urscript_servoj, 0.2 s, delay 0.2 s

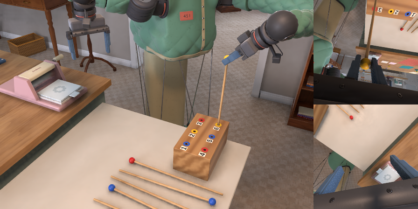R joints 51 116 -39 132 -68 90 -157, 402 -579 1193, 0 0 -100, 0 -100 0, 110. L joints 89 18 -79 94 -47 87 -71, 633 -166 1175, -61 -35 -71, 50 -87 0, 24. Torso joints 683. Camera 1373 -795 1635, -74 36 -57, 44 90 -1
servoj([0.8965, 2.0188, -0.6799, 2.2999, -1.1946, 1.5767, -2.7323]) # right
rq_move(0) # right
servoj([1.5590, 0.3214, -1.3762, 1.6447, -0.8246, 1.5125, -1.2445]) # left
rq_move(200) # left
set_torso([0.683])

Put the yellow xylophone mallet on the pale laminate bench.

servoj([0.8964, 2.0194, -0.6849, 2.3019, -1.1977, 1.5721, -2.7323]) # right
servoj([1.6160, 0.3085, -1.3313, 1.6182, -0.7723, 1.5565, -1.2056]) # left
rq_move(255) # left
set_torso([0.685])
